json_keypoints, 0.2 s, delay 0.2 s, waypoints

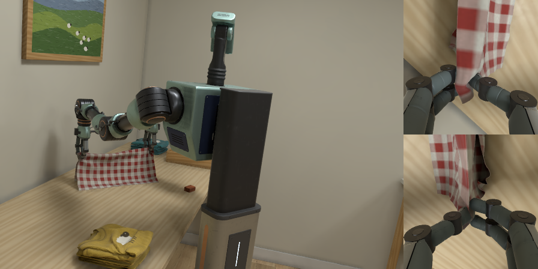R 671 -143 157, 0 0 -100, 100 -3 0, 0, tips 0 -6 143, 12 6 144, -12 6 144. L 682 213 139, 1 0 -100, -100 4 -1, 0, tips 0 5 142, 12 -6 145, -12 -8 145. Base. Camera -962 892 646, 75 -63 -19, -62 -77 12
{"right": {"points": [670.3, -142.7, 277.2, 660.8, -142.8, 157.2, 680.8, -143.4, 157.3], "thumb": [0.0, -6.3, 142.7], "index": [11.5, 6.4, 144.3], "middle": [-11.5, 5.9, 143.8]}, "left": {"points": [680.8, 213.4, 259.4, 672.2, 213.3, 139.3, 692.2, 212.6, 139.6], "thumb": [0.0, 5.2, 142.0], "index": [11.5, -6.5, 144.5], "middle": [-11.5, -7.9, 144.9]}, "base": [0.0, 0.0, 0.000]}

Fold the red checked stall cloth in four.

{"right": {"points": [669.6, -143.3, 317.2, 660.8, -142.8, 197.1, 680.8, -143.4, 197.3], "thumb": [0.0, 12.3, 131.7], "index": [11.5, -8.2, 137.2], "middle": [-11.5, -8.6, 136.9]}, "left": {"points": [682.2, 213.6, 294.5, 672.2, 213.3, 174.5, 692.2, 212.6, 174.5], "thumb": [0.0, -11.4, 132.6], "index": [11.5, 8.2, 137.4], "middle": [-11.5, 7.8, 137.5]}, "base": [-0.4, 0.3, 0.001]}
